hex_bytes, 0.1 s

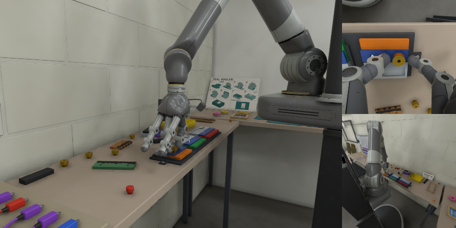R 12 233 747, -3 100 -4, -50 -5 -86, 33, tips 0 -29 176, 30 125 157, 0 27 178, -30 125 157. Base. Camera 1085, 0 17 99, 100 -1 0

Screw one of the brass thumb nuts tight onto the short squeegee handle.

7FC8097FF7FE81B52DC85800800800800800800800800800800800800800800800
